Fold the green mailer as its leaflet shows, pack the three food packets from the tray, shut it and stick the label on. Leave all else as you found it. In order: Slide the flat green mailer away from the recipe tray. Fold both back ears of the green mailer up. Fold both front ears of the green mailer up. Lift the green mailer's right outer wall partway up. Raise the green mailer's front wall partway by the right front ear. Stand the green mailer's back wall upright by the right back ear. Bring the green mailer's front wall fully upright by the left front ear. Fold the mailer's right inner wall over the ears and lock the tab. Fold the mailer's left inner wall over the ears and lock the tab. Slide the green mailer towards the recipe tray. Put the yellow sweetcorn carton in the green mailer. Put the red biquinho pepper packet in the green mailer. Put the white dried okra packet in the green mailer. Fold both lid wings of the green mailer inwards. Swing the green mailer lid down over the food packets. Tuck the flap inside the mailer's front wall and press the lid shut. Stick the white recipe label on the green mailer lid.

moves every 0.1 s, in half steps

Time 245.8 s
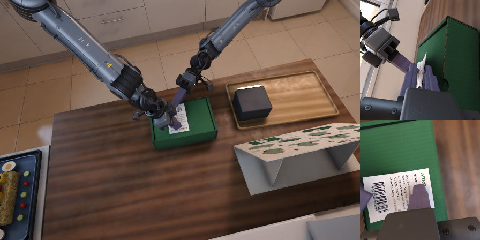C561 R489683343543590500518492402000e413568373 L486678363449519416496597524015e573614438

L501494525
L504494539
L507492551500500500540
L522486564500500500540e536498520
R499504501 L540478575500500500540e553494522
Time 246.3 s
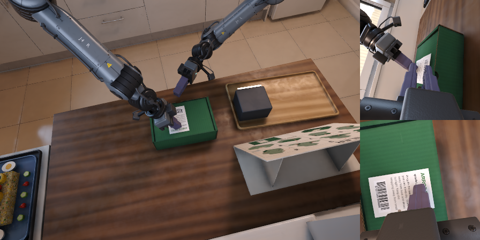C561 R489683343543590500518492402000e413568373 L489675377449519416496597524020e579614442

R499484501 L560472567500500500540e569486523
R497464506 L573468554499500501532e578478518
R494466530 L581464542e580472517
R489488558 L581462540e580466520
R492514550 L581464542e577462520
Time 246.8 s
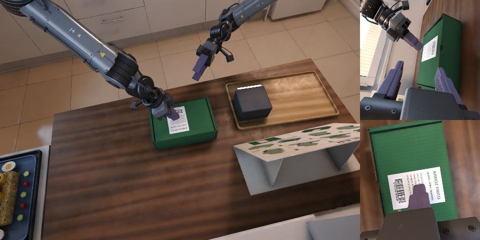C561 R488678352543591500517492402000e407565375 L510665392449519416496597524060e601608448

R498528520 L576468538e569462520
R501524501 L549480521
R500518500
R496514502
R497510500 L497500500
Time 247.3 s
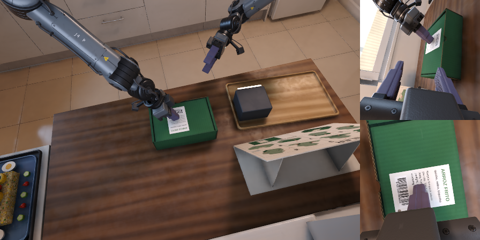C561 R487683353543590500517492402000e408568376 L518662396449518416496597524060e610602451

R501508499
R501504499
R500484500
R500462506
R495466531
R491488557e469492512
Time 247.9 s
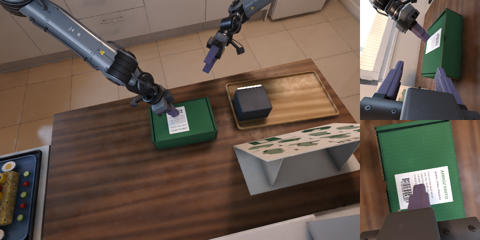C561 R487677355543590500517491402000e404566376 L518661396449518416496597524060e610602451

R492512550e485504510
R495526520e500512506
R500526503e507512501
R501520501
R500514500
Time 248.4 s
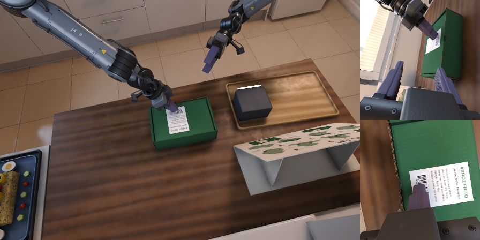C561 R486683362543590500518492402000e403568378 L518662396449518416496597524060e610602451

R499512499
hold
hold
hold
R493458496500500500540
R484412491500500500540
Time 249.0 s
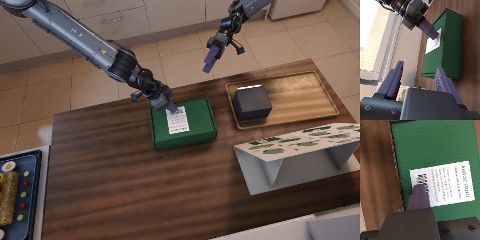C561 R486680362543590500518492402000e401567378 L518662396449518416496597524060e610603451

R455404475499500499540
R428422466500500500540e438436519
R414432461500500500540
R412436456500500500534
R412438456
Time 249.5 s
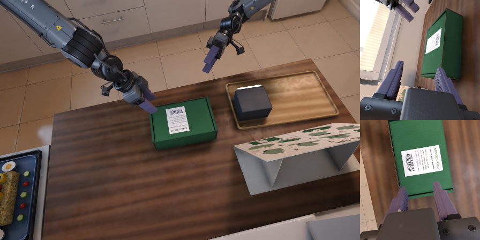C561 R467658353543590499517491402055e384550384 L518662396449518416496597524060e610602451

R419442460
R451464476
R484488493
L503500500
hold
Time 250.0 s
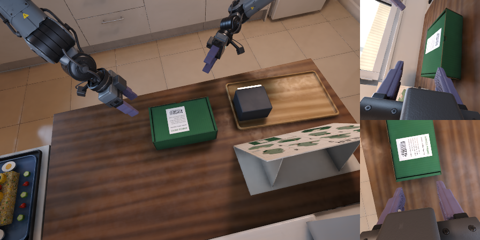C561 R456649347543590500517491402060e378545389 L518662396449518416496597524060e610602451

R500502500
hold
hold
hold
hold
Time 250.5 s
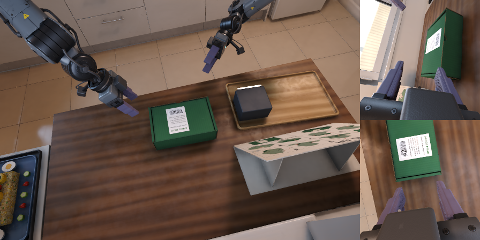C561 R455650347543590499517491402060e378545389 L518662396449518416496597524060e610602451

hold
hold
hold
hold
hold
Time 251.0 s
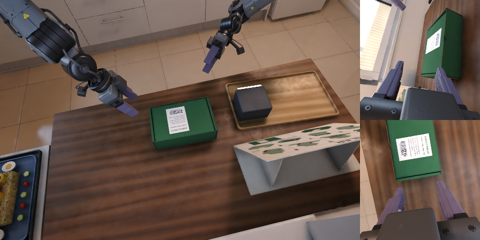C561 R456650347543590499517491402060e378545389 L518662396449518416496597524060e610602451

done
